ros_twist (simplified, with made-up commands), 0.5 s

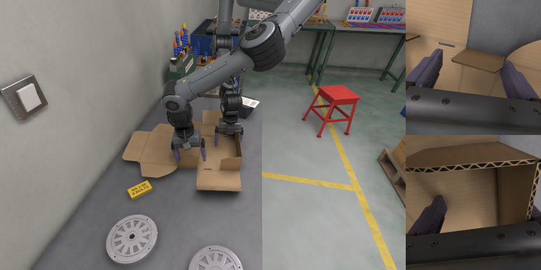R 255 113 14, 7 5 -100, -83 56 -3, 93. L 469 159 68, -11 8 -99, 82 -55 -14, 94. Base. Camera 750 712 671, -41 -67 -62, -86 52 0

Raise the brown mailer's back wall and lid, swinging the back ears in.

right_twist: {linear: {x: 0.000, y: 0.000, z: 0.000}, angular: {x: 0.00, y: 0.00, z: 0.00}}
right_gripper: {position: 0.094}
left_twist: {linear: {x: -0.062, y: 0.035, z: 0.060}, angular: {x: 0.04, y: 0.08, z: 0.01}}
left_gripper: {position: 0.094}
cmd_vel: {linear: {x: 0.000, y: 0.000}, angular: {z: 0.000}}
